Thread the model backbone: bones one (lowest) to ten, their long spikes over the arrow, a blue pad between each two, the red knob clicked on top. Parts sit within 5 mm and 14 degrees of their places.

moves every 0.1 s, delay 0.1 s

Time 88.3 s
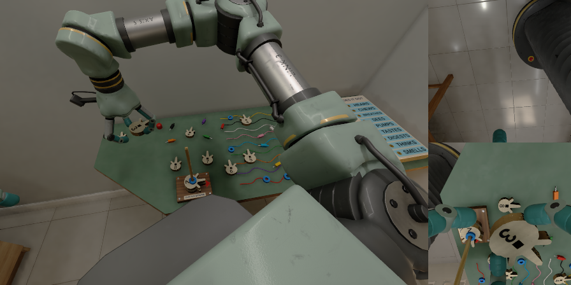C551 R444589335499600501548500588052t500467638i531516639m469516639e515525350 L401565265500600500583500556142t500582647i571459647m429459647e364519207 E466550

R551478476500524499500
R552481476500523499500
R553486476500523499500
R553489476500523500500
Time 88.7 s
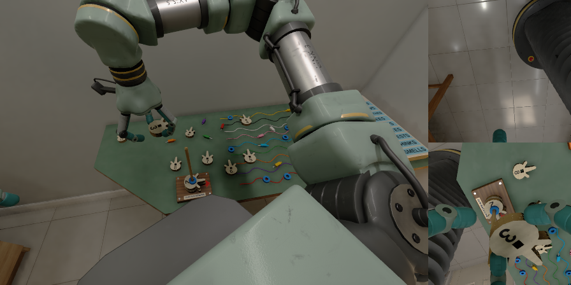C551 R462581327500600501572499570052t500467638i531516639m469516639e529522352 L401565265500600500583500556142t500582647i571459647m429459647e364519207 E466550

R548493478499521500500
R540495482499517500500
R525497489499510499500
hold
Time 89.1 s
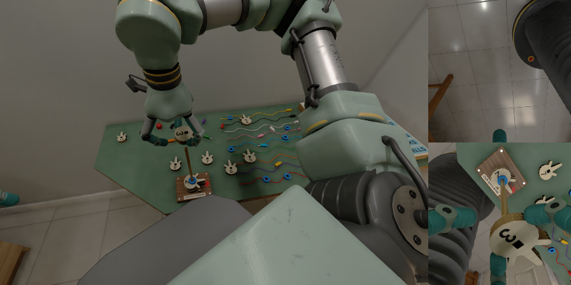C551 R478579319500600501586500550052t500467638i531516639m469516639e540522353 L401565266500600500583500556142t500582647i571459647m429459647e364519207 E466550

R503499498500501499500
hold
hold
hold
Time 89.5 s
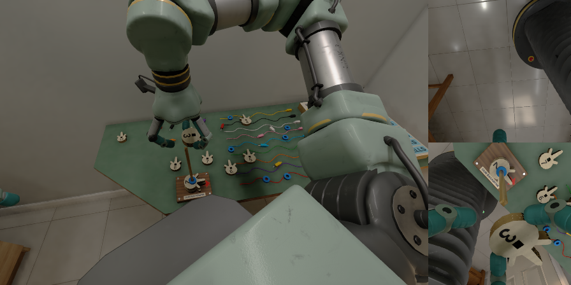C551 R480579319501600501588499548052t500467638i531516639m469516639e540522353 L401565266500600500583500556142t500582647i571459647m429459647e364519207 E466550

R501499499
hold
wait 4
R489503499500500499500
R480507500
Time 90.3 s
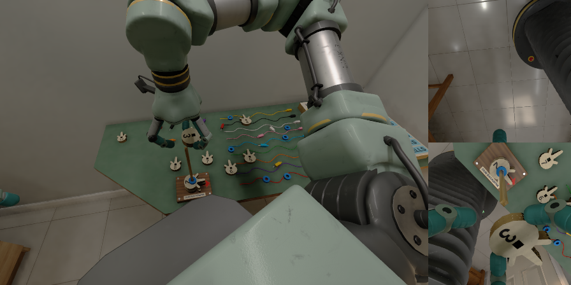C551 R479579319501600501587499549052t500467638i531516639m469516639e540522353 L401565266500600500583500556142t500582647i571459647m429459647e364519207 E466550

R480510500
R490511500501500499500
R499512499
R502512499
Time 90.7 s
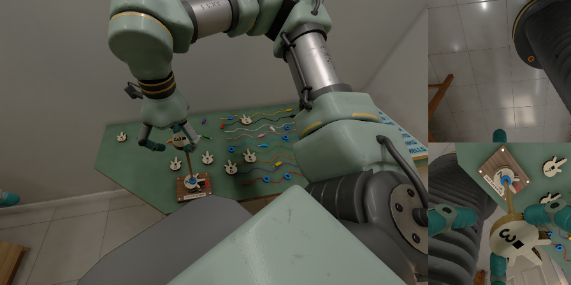C551 R474583319503600501587497549052t500467638i531516639m469516639e533524353 L401565266500600500583500556142t500582647i571459647m429459647e365519207 E466550

R502511499
R501509499
R501507499
R501505500
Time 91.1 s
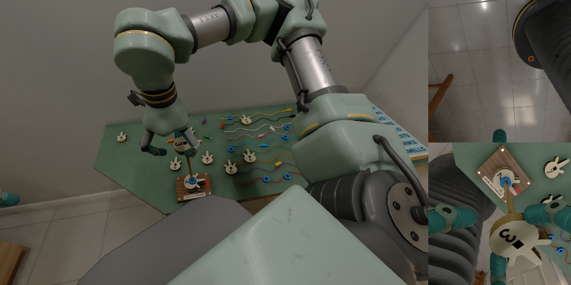C551 R473587319502600502587497549052t500467638i531516639m469516639e532526354 L401565266500600500583500556142t500582647i571459647m429459647e364519207 E466550

R501505500
R501505500
R502506499
R502507499
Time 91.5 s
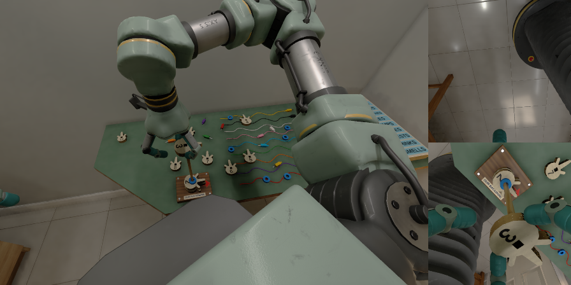C551 R473590319503600502587497549052t500467638i531516639m469516639e532528354 L401565266500600500583500556142t500582647i571459647m429459647e364519207 E466550

R501510499501500498500
R500513499503500495500
R500516499505500491500
R500518499507500488500
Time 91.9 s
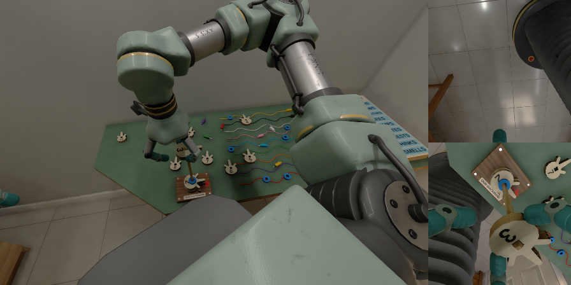C551 R473594319508600505587491548052t500467638i531516639m469516639e527529354 L401565266500600500583500556142t500582647i571459647m429459647e364519207 E466550

R500518499508500487500
R500519499508500486500
R501519499508500486500
R501520499507500487500
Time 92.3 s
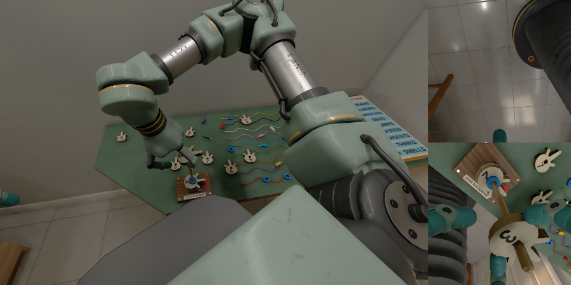C551 R474601319525596514584471546052t500467638i531516638m469516638e514529351 L401565266500600500583500556142t500582647i571459647m429459647e364519207 E466550

R501528499505500491500
R501538499
R502545499
R502546499
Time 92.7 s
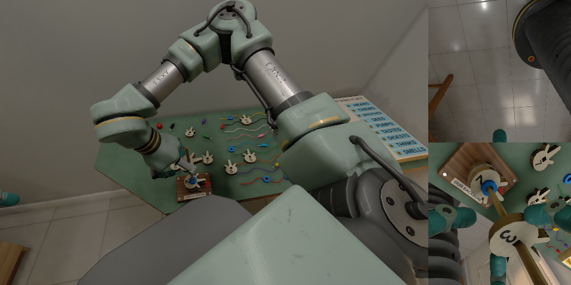C551 R474614319533593518581462545052t500467638i531516638m469516638e506536350 L401565266500600500583500556142t500582647i571459647m429459647e365519207 E466550

R502546500
R501544499
R501535499
R501524499
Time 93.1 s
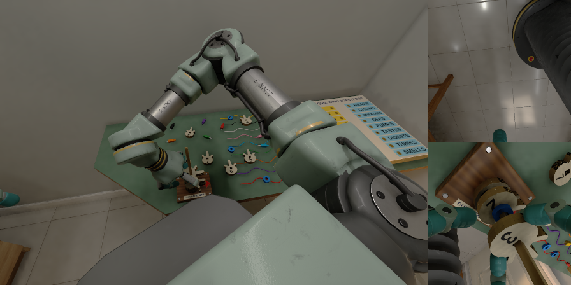C551 R474630319533593518581462545052t500467638i531516638m469516638e503548350 L401565266500600500583500556142t500582647i571459647m429459647e364519207 E466550

R502511500t500498502i498501501m502500501
Rt500495505i502503505m497503505
R502500500t500491507i505505507m494505507
Ri505505505m494505505
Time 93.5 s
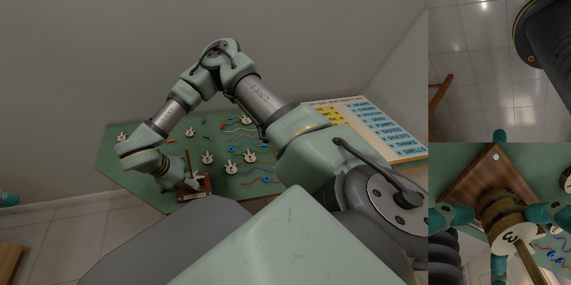C551 R474633319533593518581463545061t500462643i534519643m466519643e503550350 L401565265500600500583500556142t500582647i571459647m429459647e364519207 E466550

hold
hold
hold
hold
